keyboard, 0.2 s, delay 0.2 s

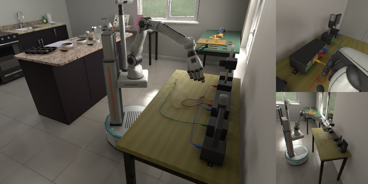R 451 576 1162, 40 91 -11, -27 -1 -96, 15, tips 24 41 154, 25 93 156, 9 62 105, -14 57 94, -30 56 85. Base. Camera 681, -2 49 87, 100 4 0

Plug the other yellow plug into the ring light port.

> f1 s1 x1 B 0 -1 0.0
